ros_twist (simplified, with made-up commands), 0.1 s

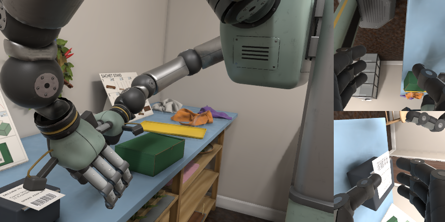R 357 321 146, -11 88 -47, -6 46 88, 21, tips 0 -20 145, 23 19 147, 0 18 146, -23 18 146. L 223 411 153, -1 -57 -82, 100 0 0, 66, tips 0 43 145, 23 -41 147, 0 -41 147, -23 -40 147. Base. Camera -129 791 391, 50 -85 -18, -85 -52 8

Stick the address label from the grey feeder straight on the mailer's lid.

right_twist: {linear: {x: -0.010, y: 0.010, z: -0.091}, angular: {x: 0.38, y: 0.06, z: -0.37}}
right_gripper: {position: 0.021}
right_thumb: {thumb_x: 0.000, thumb_y: 0.000, thumb_z: 0.000}
right_index: {index_x: 0.000, index_y: 0.000, index_z: 0.000}
right_middle: {middle_x: 0.000, middle_y: 0.000, middle_z: 0.000}
right_ring: {ring_x: 0.000, ring_y: 0.000, ring_z: 0.000}
left_twist: {linear: {x: 0.000, y: 0.000, z: 0.000}, angular: {x: 0.00, y: 0.00, z: 0.00}}
left_gripper: {position: 0.067}
left_thumb: {thumb_x: 0.000, thumb_y: 0.000, thumb_z: 0.000}
left_index: {index_x: 0.000, index_y: 0.000, index_z: 0.000}
left_middle: {middle_x: 0.000, middle_y: 0.000, middle_z: 0.000}
left_ring: {ring_x: 0.000, ring_y: 0.000, ring_z: 0.000}
cmd_vel: {linear: {x: 0.000, y: 0.000}, angular: {z: 0.00}}
